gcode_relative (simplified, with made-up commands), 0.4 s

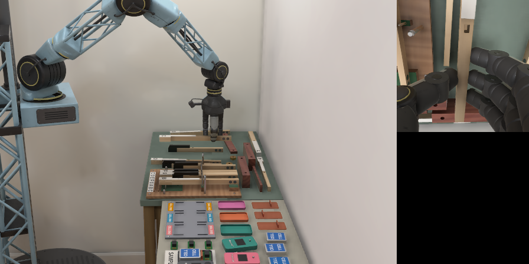R 706 -135 138, 2 7 -100, 29 95 8, 7, tips 0 -16 175, 30 15 178, 0 14 178, -30 14 178. Camera 5 -2009 833, 30 90 -32, 95 -32 0

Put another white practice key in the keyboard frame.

G91 G1 X-16.2 Y-76.6 Z-20.2 A0.6 B0.1 C0.4 S0.0
